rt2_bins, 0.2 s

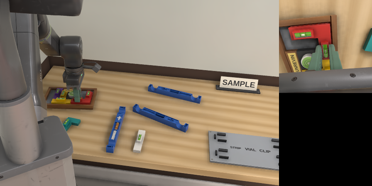R 448 -260 41, 0 1 -100, -86 50 1, 13. Camera -533 10 760, 71 -40 -57, -48 -88 2

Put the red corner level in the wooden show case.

0 128 128 125 128 128 128 255
